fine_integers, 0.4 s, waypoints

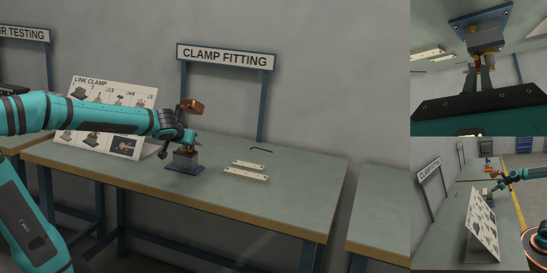R 528 -145 978, 84 -1 -55, 2 100 0, 10. Camera -683 -714 1482, 87 36 -34, 40 -91 5
52845,-14511,97843,175,21483,-83,1030

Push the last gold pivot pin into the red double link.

52909,-14582,97844,164,21406,-113,2529
